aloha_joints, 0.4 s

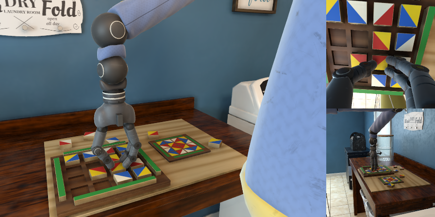R joints 94 18 -118 110 -63 -4 -76, 634 8 959, -1 1 -100, -25 -97 -1, 19, tips 0 -20 177, 15 21 178, -15 21 178. Torso joints 885. Base. Camera 76 325 1310, 72 -63 -29, -66 -75 1
[1.646, 0.309, -2.062, 1.911, -1.093, -0.076, -1.323, 0.12, 0.000, -0.020, 0.177, 0.015, 0.021, 0.178, -0.015, 0.021, 0.178, 0.885, 0.000, 0.000, 0.000]

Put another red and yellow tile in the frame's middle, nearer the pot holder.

[1.648, 0.310, -2.061, 1.914, -1.094, -0.076, -1.322, 0.17, 0.000, -0.025, 0.176, 0.015, 0.024, 0.178, -0.015, 0.024, 0.177, 0.885, 0.000, 0.000, 0.000]
